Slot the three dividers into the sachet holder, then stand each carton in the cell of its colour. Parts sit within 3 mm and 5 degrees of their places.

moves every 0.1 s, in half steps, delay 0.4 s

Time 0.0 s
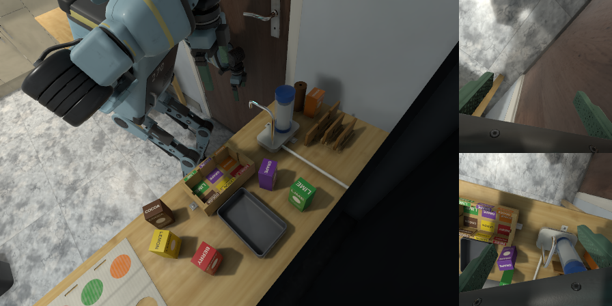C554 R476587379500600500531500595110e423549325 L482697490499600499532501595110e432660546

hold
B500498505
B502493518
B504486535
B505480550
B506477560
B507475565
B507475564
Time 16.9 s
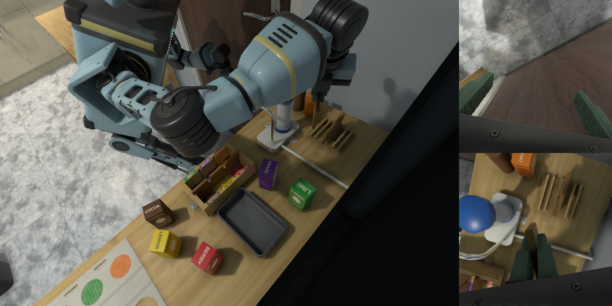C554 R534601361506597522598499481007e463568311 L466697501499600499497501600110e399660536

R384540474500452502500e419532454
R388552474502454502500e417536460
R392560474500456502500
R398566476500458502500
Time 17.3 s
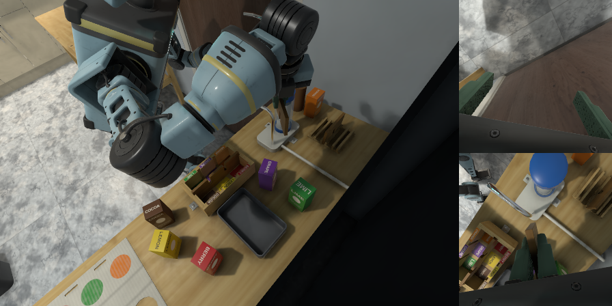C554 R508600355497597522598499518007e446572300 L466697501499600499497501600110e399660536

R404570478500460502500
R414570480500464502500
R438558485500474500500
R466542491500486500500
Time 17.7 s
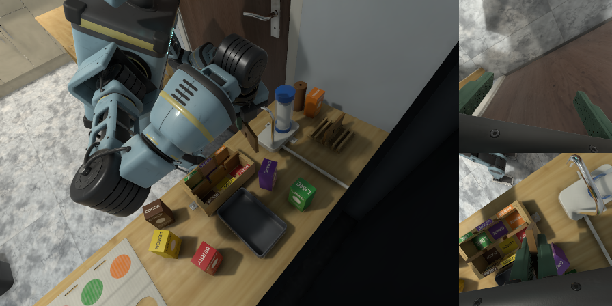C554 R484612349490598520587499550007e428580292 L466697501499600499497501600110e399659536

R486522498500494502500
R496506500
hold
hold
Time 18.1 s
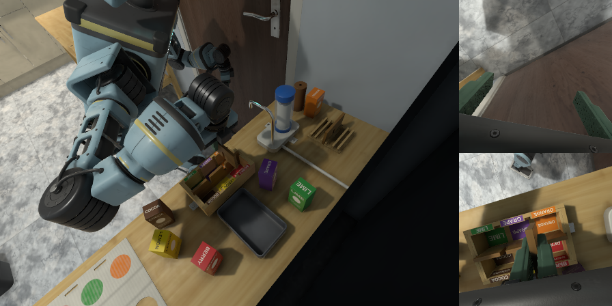C554 R468626345485598517573500568007e414584290 L465697501499600499497501600110e399659536

R500508498506500504500
R498518498510500508500
R498520500510500510500
R500518502508500508500
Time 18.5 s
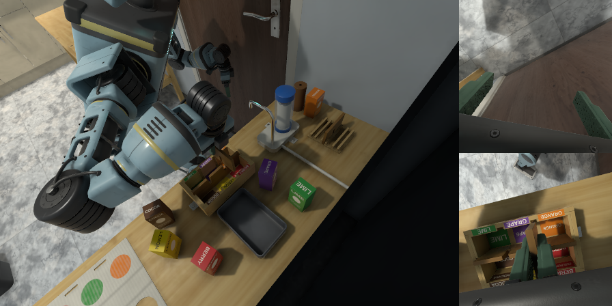C554 R467628345484597516572500569007e414584290 L466697501499600499497501600110e399659536

R500518500506500504500
R500518500
R502512496500500500500
R506506494498500500500
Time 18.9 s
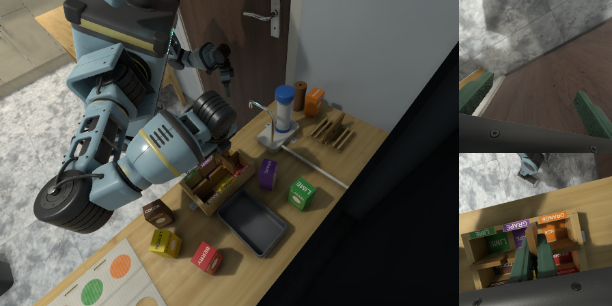C554 R467631345478595522572500569007e414585290 L466697501499600499497501600110e399659536

R504506496492500494500
R500512500486500488500
R498516502488500488500
R498520502492500492500
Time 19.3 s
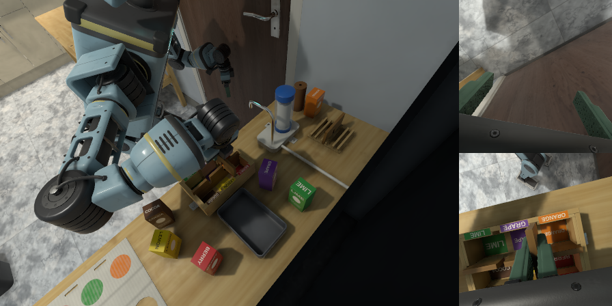C554 R467634345477594524572500570007e414585290 L466697501499600499497501600110e399659536

R498534500
R500548500
R500546500
R500534500
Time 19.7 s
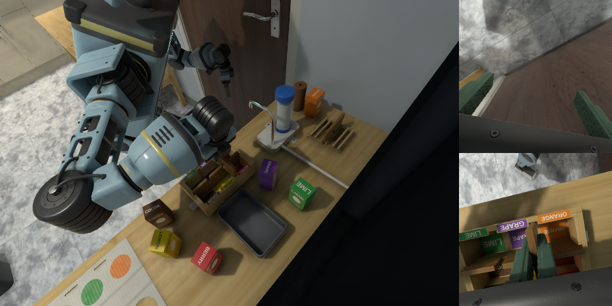C554 R467637345484597517572500570007e413585290 L466697501499600499497501600110e399659536

R500518500
hold
hold
R498504500500500500517
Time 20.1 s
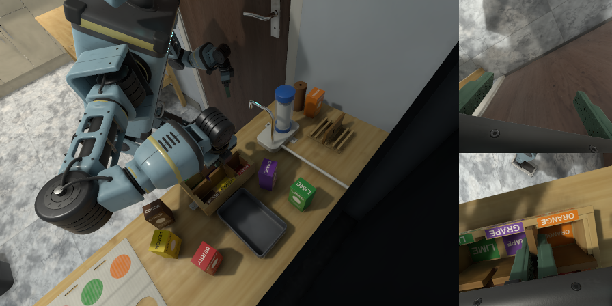C554 R467646345484597516572500570007e413585290 L466697501499600499497501600110e399660536

hold
hold
hold
R500484500
R502458500
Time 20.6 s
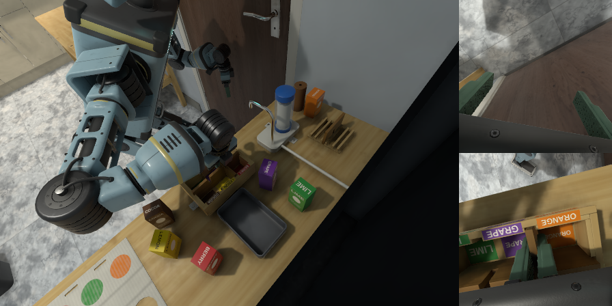C554 R467648345484597516572500570020e413586290 L466697501499600499497501600110e399660536

R514432496500504498500
R534414491498512498500
R564420485496524500500
R598444484496536498500
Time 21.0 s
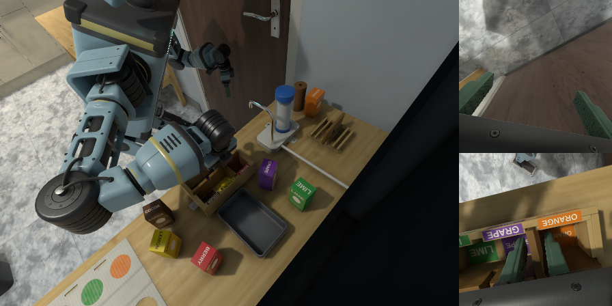C554 R467645345484597516572500570024e413585290 L466697501499600499497501600110e399660536

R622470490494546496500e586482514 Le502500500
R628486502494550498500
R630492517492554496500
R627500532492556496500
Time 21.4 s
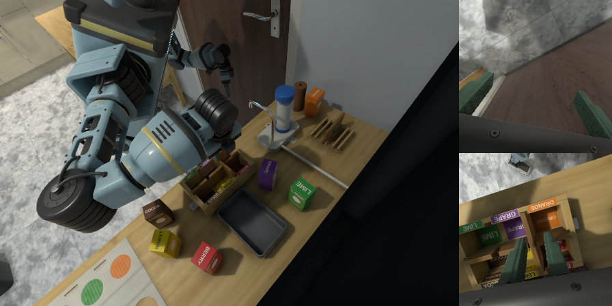C554 R477628343488598517580500560024e422583291 L465697501499600499497501600110e399659536

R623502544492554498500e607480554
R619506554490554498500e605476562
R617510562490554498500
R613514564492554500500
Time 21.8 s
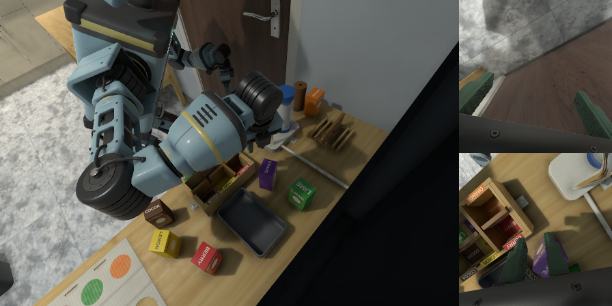C554 R505625345496599515597500524024e444579298 L466697501499600499497501600110e399660536

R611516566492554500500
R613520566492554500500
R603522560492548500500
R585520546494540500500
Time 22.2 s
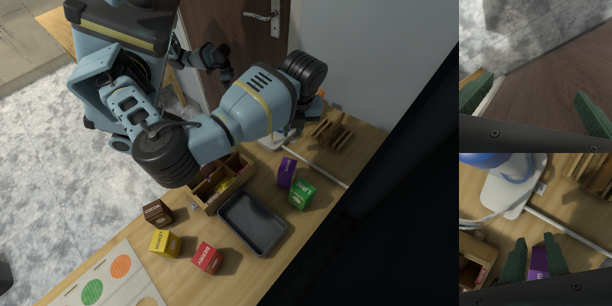C554 R527625355500599510599501489024e461576309 L466697501499600499497501600110e399659536

R575518535494536502500
R569516529494532502500
R560516523496526500500
R540512513496518498500
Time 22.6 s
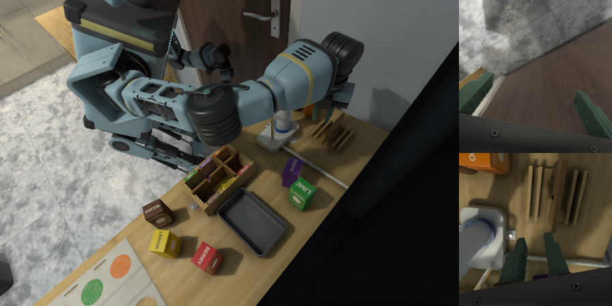C554 R553629371502600504586501449024e483577336 L466697501499600499497501600110e399659536

hold
hold
R502502498500500500500
hold
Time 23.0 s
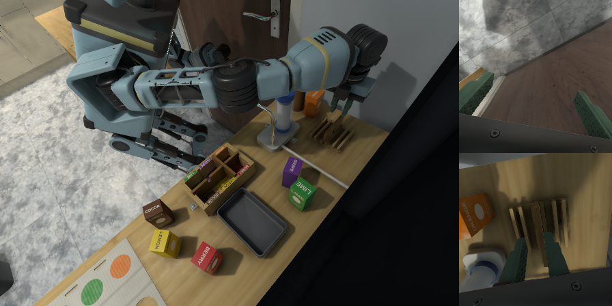C554 R566632377500600502572501431024e491579358 L466697501499600499497501600110e399659536

hold
hold
R498518498
R498536500
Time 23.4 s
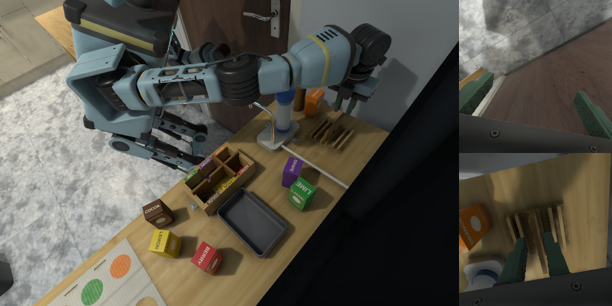C554 R567633377501600501571500430024e491580359 L466697501499600499497501600110e399659536

R500550500
R500554500
R500550500
R500536500
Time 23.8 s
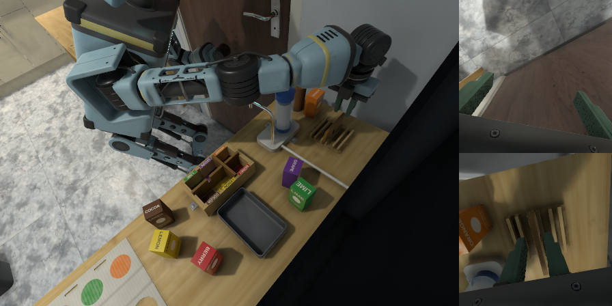C554 R567635377501600501571500430024e491582359 L466697501499600499497501600110e399659536

R502518500
R500506500
hold
hold
